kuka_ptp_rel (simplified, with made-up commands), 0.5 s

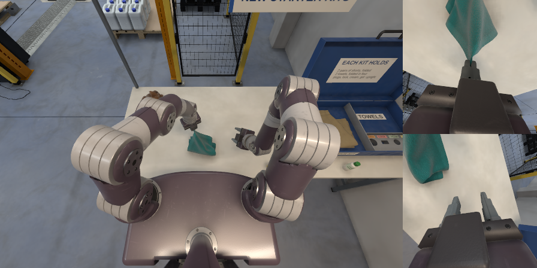R joints 15 32 56 107 -28 -56 -70, 406 -189 991, 64 24 -73, 77 -26 59, 50. L joints -20 21 84 39 -3 27 -130, 458 49 973, 15 -3 -99, -45 89 -10, 3. Torso joints 898. Base. Head 0 62. Camera 7 -1 1755, 47 0 -88, 0 -100 0

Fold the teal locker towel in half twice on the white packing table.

R: PTP_REL {A1 1.88, A2 1.70, A3 1.29, A4 -0.70, A5 -5.15, A6 -7.59, A7 6.82}
L: PTP_REL {A1 -0.44, A2 -14.64, A3 4.07, A4 7.59, A5 -1.30, A6 -1.88, A7 11.88}
L: GRIP(0.0)
